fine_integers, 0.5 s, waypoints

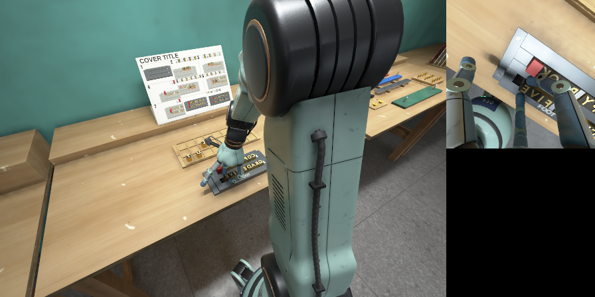R 281 -184 39, 7 18 -98, -36 -91 -19, 72, tips 0 -87 145, 19 9 146, -21 11 146. Base. Camera 27 146 577, 45 -57 -69, -78 -62 0
28097,-18361,3949,-29001,5442,-597,7225,0,-8748,14466,1873,902,14556,-2120,1147,14611,0,0,0

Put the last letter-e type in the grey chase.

28539,-19513,6011,-28987,5439,-563,7537,0,-8768,14457,2421,1144,14756,-2077,1113,14561,11,-9,0
